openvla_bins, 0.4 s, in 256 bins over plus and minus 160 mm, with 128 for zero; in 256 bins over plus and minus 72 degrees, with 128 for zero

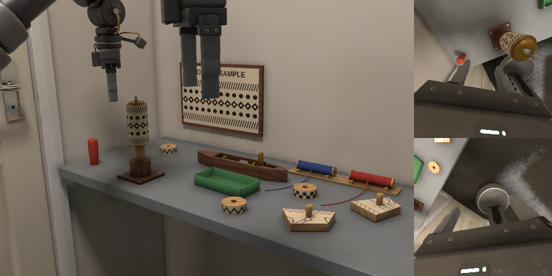R -11 -74 548, 2 97 25, 24 24 -94, 110. L -247 -112 1074, 2 97 25, 25 23 -94, 56. Base. Camera 366, -2 -97 -25

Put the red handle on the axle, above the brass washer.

128 128 128 128 128 128 255 99 148 157 129 156 135 121 128 128 128
